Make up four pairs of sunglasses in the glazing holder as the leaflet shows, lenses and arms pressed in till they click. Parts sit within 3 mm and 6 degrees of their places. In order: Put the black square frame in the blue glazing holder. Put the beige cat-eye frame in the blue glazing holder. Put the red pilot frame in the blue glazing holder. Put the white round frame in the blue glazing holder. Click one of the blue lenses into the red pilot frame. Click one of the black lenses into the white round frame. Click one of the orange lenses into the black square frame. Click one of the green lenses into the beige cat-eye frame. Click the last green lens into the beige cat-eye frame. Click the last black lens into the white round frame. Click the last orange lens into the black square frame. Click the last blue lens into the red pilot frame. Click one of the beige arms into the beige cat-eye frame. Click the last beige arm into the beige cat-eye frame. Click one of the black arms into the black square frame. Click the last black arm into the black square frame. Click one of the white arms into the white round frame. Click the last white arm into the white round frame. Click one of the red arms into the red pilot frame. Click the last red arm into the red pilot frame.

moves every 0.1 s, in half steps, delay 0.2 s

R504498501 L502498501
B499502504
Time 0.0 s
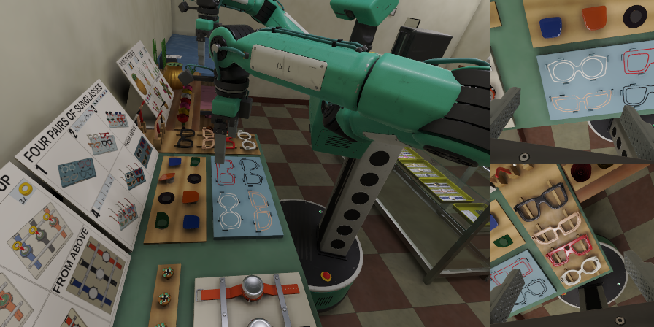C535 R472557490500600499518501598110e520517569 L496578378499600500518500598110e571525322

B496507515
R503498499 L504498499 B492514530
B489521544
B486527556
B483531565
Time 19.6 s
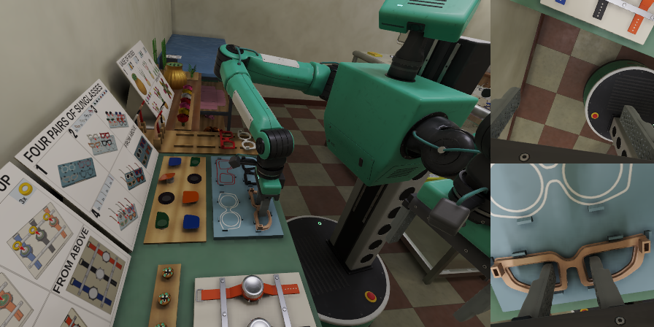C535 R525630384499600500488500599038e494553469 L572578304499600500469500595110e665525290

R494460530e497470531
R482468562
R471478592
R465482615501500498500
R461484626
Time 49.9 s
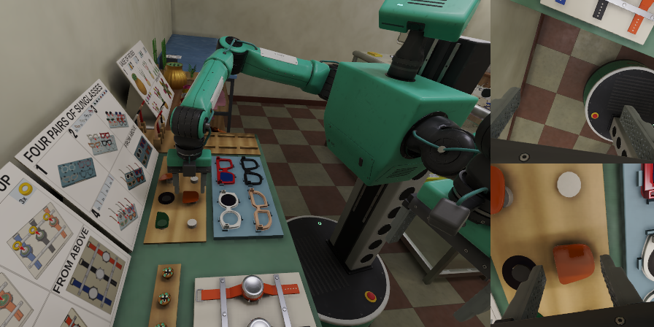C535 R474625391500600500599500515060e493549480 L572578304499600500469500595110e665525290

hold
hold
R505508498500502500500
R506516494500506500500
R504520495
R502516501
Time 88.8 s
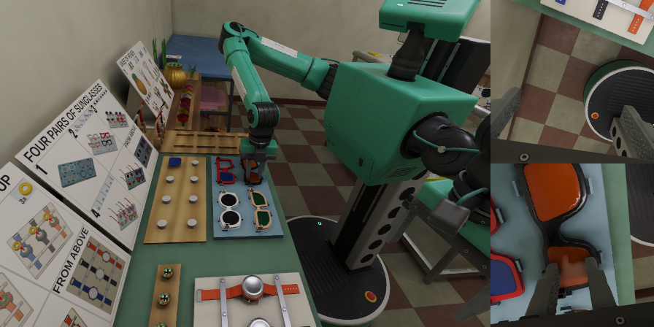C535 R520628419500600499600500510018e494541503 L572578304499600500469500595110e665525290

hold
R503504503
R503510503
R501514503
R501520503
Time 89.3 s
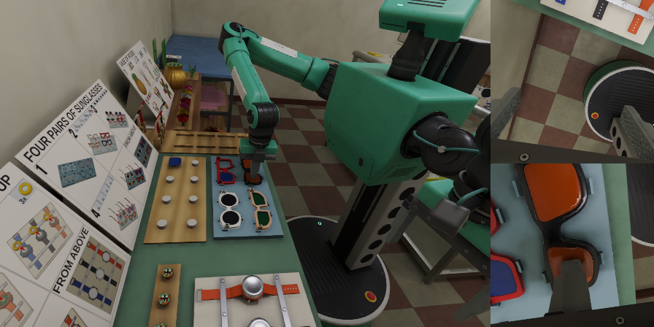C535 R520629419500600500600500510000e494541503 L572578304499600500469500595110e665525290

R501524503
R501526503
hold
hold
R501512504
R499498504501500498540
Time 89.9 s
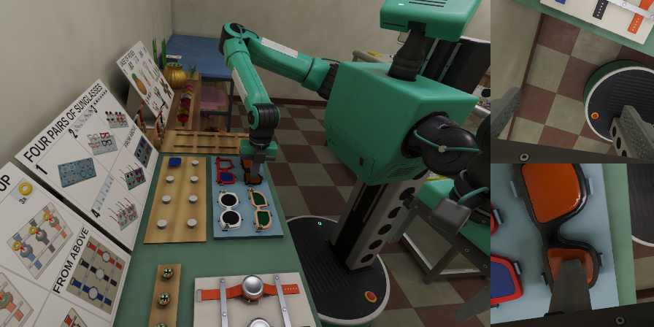C535 R521629419499600500600501510000e493542502 L572578304499600500469500595110e664525290

R497482503500500500540
R488466504500500500540
R460466511500500500537e508482526
R427478518e507492539
R398486523e505504544
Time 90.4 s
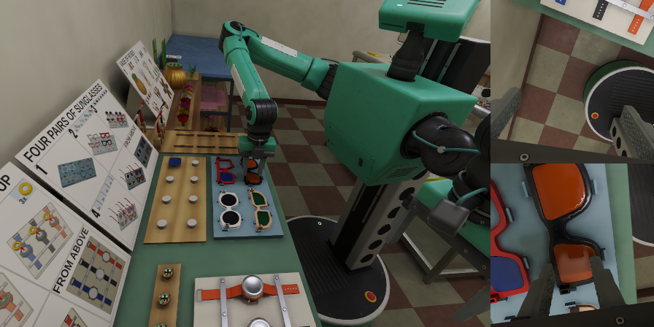C535 R516624420500600500600500510056e495539506 L572578304499600500469500595110e665525290

R380490526
R373492528
R373496528
R373500528
R375506527e496516499
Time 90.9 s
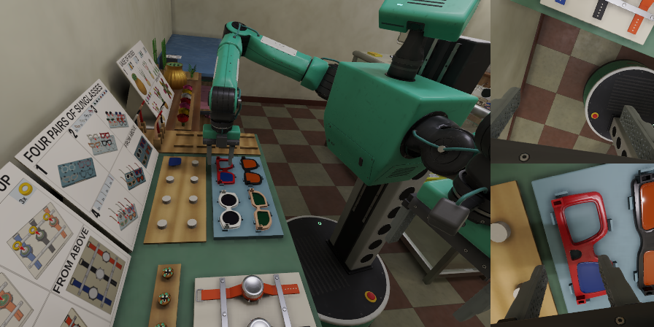C535 R488622426501600500600499510056e496542515 L572578304499600500469500595110e665525290

R384510526
R396510522
R424508517
R454506511
R479502505
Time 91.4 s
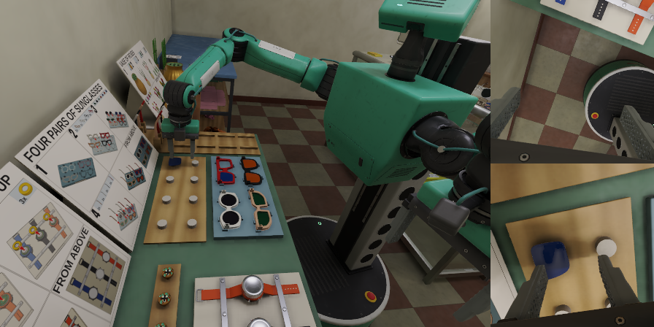C535 R457624432501600500600499509056e495547516 L572578304499600500469500595110e665525290

hold
hold
hold
R501508496499496502500
R503516491499492502500
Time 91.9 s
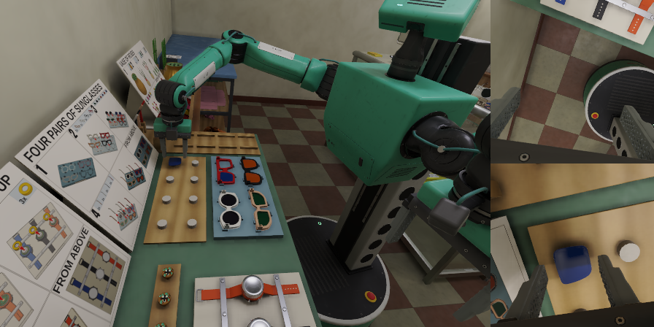C535 R453625433500600500600500510056e494549515 L572578304499600500469500595110e665525290

R505520493500492500500
R503516499
R501510503
R501504503
hold
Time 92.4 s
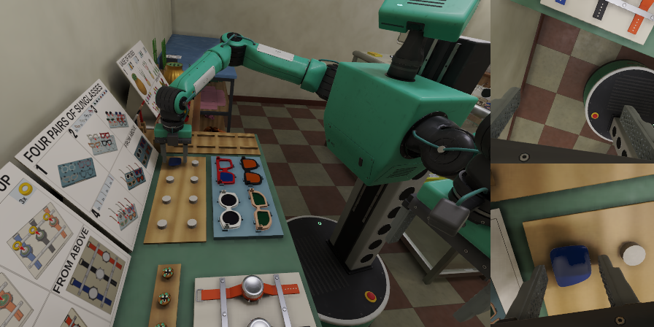C535 R453629432500600500599500514056e493551513 L572578304500600500469500595110e665525290

R499500502500500500479
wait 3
R501498503500500500492
hold
hold
R508480503
R522464504
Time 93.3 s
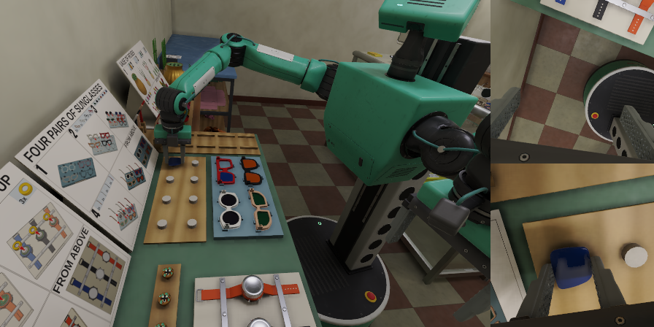C535 R453629432500600500599500514040e493551513 L572578304500600500469500595110e665525290

R553466507500498500500
R586480510e512472530
R612490513500498500500
R625494514500496500500
R622502515
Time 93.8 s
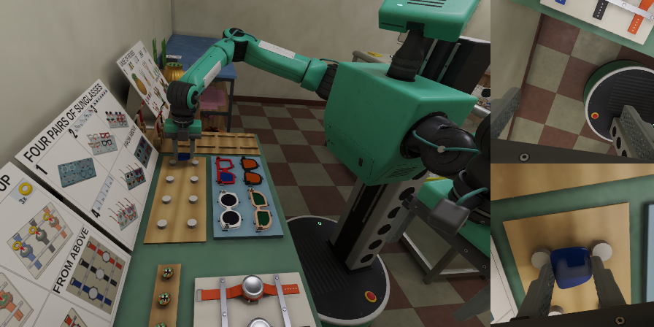C535 R464624433499600500599501515040e495546518 L572578304500600500469500595110e665525290

R610508512499496497500
R579508510
R551506506e502494501
R525502503e500494494
R510500502
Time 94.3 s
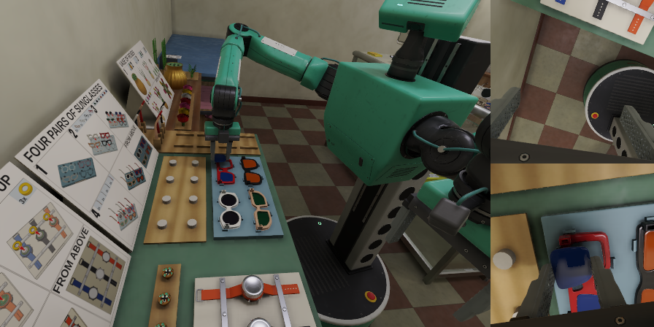C535 R492624436499600500598501518040e498544525 L572578304500600500469500595110e665525290

hold
hold
R502506501
R504514499
R503516499
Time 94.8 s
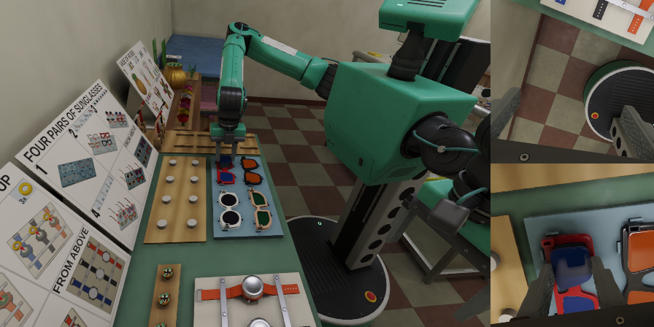C535 R496625436500600500598500518040e498543525 L572578304500600500469500595110e665525290

R502512501
R501506503
R501504503500500500510
R501502503500500500505
hold
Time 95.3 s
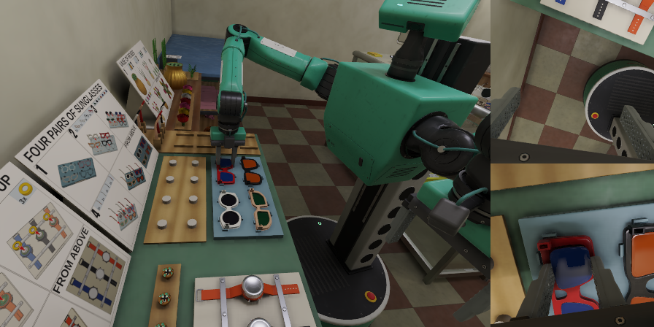C535 R496628435500600500598500518040e497545524 L572578304500600500469500595110e665525290

hold
hold
R501494503
R502492501500500500460
R502494501500500500460
R499496502500500500476
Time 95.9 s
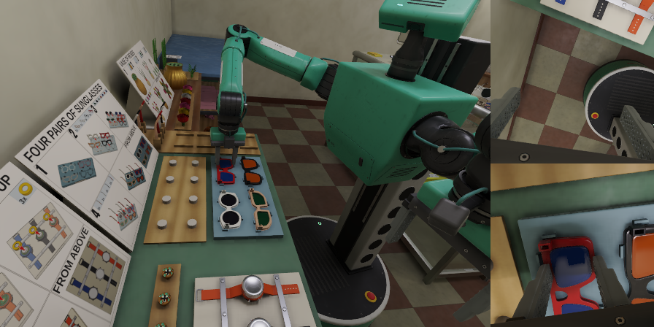C535 R496628435500600500598500518045e497545524 L572578304500600500469500595110e665525290

R499498502
R501500503
R501504503
R501510503
R501516503
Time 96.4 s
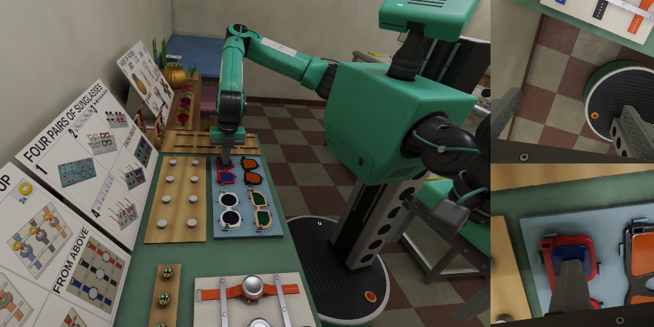C535 R496628435500600500598500518000e497544524 L572578304500600500469500595110e665525290

R501518503
R501524503
R501526503
R501526503
hold
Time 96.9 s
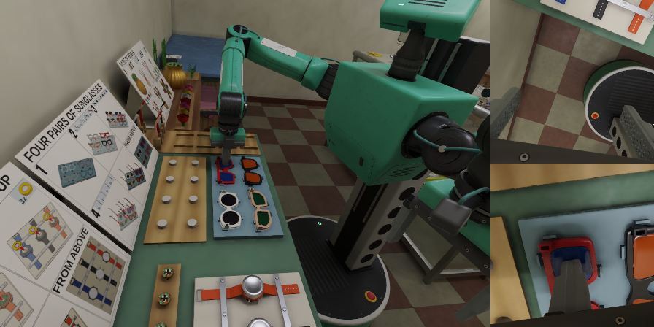C535 R496629435499600500598501518000e497545524 L573578304499600500469500595110e664525290

hold
R501512503
R501498503
R499476504
R492454505500496500522
R465446513500484500500e511476517
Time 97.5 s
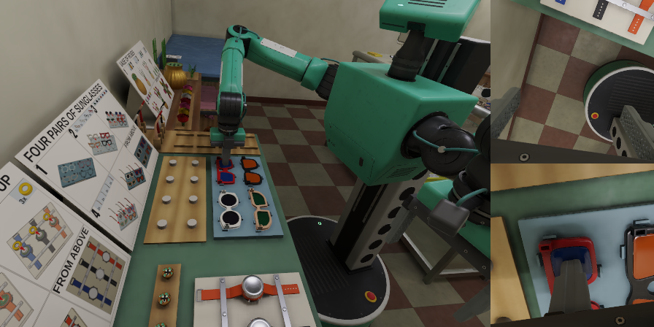C535 R496629435500600500598500518000e497545524 L572578304500600500469500595110e664525290

R437448522500468500500e511482521
R420450526500448500500e510492525
R413450530500432500500e508498520
R410450531500426500500e505502515
R409448529500424500500e502500505
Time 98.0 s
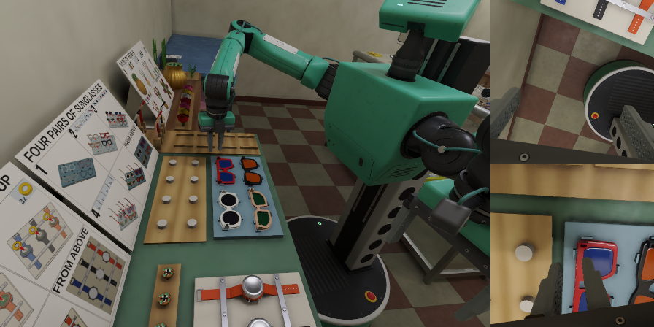C535 R481615440500600500588500547022e500541530 L572578304499600500469500595110e665525290

R411448529500424500500e499500497
R409450529499424502500e496500492
R408456530499424502500e493502485
R408462530500424500500e489506477
R410470531502432501500e489504472
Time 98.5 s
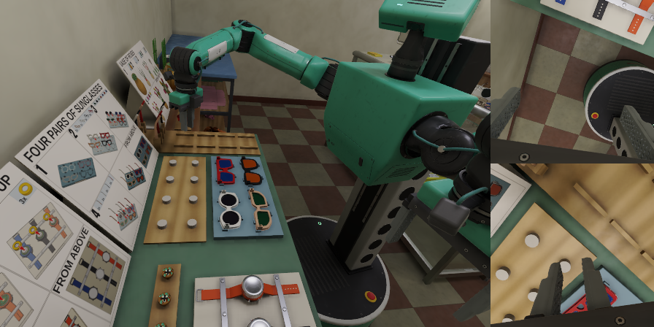C535 R459602447500600499544500590022e501541531 L572578304499600500469500595110e665525290

R415478529501444503500
R435486521501464503500
R458492515502484501500
R480496508
hold
